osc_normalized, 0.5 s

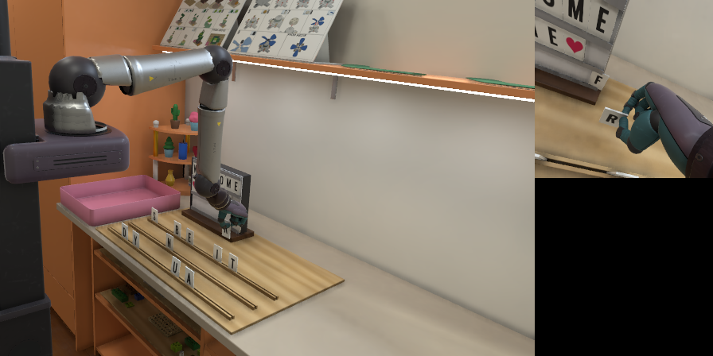R 570 77 100, 10 23 -97, 99 -9 9, 0, tips 18 38 106, 19 52 107, 7 45 63, -10 43 56, -22 42 51. Base. Camera -298 -1041 696, 64 71 -28, 75 -65 8

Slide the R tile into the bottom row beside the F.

[0.479, 0.028, -0.067, 0.000, 0.000, 0.000, 1.00, 0.000, 0.000, 0.000, 0.000, 0.000, 0.000, 0.000, 0.000, 0.000, 0.000, 0.000, 0.000, 0.000, 0.000, 0.000, 0.000, 0.000, 0.000]
